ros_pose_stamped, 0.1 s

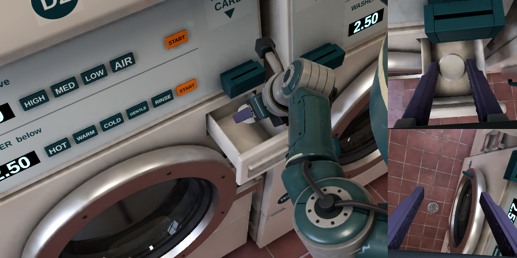R 344 -33 1054, 4 19 -98, 99 15 7, 80. L 507 215 873, 54 0 -84, 0 -100 0, 39. Camera 83 547 1537, 54 -27 -80, -50 -86 -5
right_pose: {position: {x: 0.3437, y: -0.0328, z: 1.0541}, orientation: {x: -0.646, y: -0.758, z: -0.086, w: 0.045}}
right_gripper: {position: 0.0800}
left_pose: {position: {x: 0.5069, y: 0.2152, z: 0.8731}, orientation: {x: -0.959, y: 0.002, z: -0.282, w: 0.000}}
left_gripper: {position: 0.0391}

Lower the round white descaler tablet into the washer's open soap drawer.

right_pose: {position: {x: 0.3437, y: -0.0329, z: 1.0540}, orientation: {x: -0.646, y: -0.758, z: -0.086, w: 0.045}}
left_pose: {position: {x: 0.5088, y: 0.2141, z: 0.8281}, orientation: {x: -0.959, y: 0.002, z: -0.282, w: 0.000}}
left_gripper: {position: 0.0362}
